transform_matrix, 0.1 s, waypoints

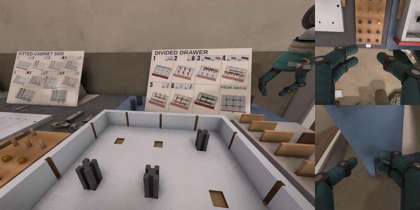R 463 -573 86, 22 -19 -96, 66 75 0, 34, tips 0 -26 145, 12 25 146, -12 25 147. L 373 289 236, 0 -1 -100, -38 -93 1, 31, tips 0 25 146, 12 -24 147, -12 -23 147. Base. Head -15 23. Camera 197 -25 202, 89 -24 -40, -26 -96 0
right matrix: -0.719 0.659 0.221 0.463 0.631 0.752 -0.189 -0.573 -0.291 0.004 -0.957 0.086; gripper: 0.034; thumb: 0.000 -0.026 0.145; index: 0.012 0.025 0.146; middle: -0.012 0.025 0.147
left matrix: 0.926 -0.378 0.005 0.373 -0.378 -0.926 -0.010 0.289 0.008 0.008 -1.000 0.236; gripper: 0.031; thumb: 0.000 0.025 0.146; index: 0.012 -0.024 0.147; middle: -0.012 -0.023 0.147
base: 0.000 0.000 0.000
head: -0.266 0.409

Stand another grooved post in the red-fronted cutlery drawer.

right matrix: -0.667 0.695 0.269 0.529 0.644 0.719 -0.262 -0.602 -0.375 -0.002 -0.927 0.082; gripper: 0.033; thumb: 0.000 -0.025 0.145; middle: -0.012 0.024 0.147
left matrix: 0.926 -0.378 0.002 0.373 -0.378 -0.926 -0.011 0.289 0.006 0.009 -1.000 0.234; gripper: 0.032; thumb: 0.000 0.024 0.145; middle: -0.012 -0.024 0.147
